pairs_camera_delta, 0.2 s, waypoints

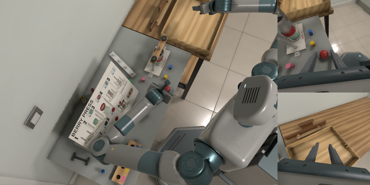R 346 -498 1540, -29 -26 92, 90 -41 16, 42. L 161 -22 1515, 35 -18 92, 82 54 -20, 57. Base. Camera 1434, 0 -36 -93

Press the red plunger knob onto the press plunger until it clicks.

R: position x=+0 y=+0 z=+0 | L: position x=+2 y=-1 z=+6 rotation rx=+0.2 ry=-0.1 rz=+0.0
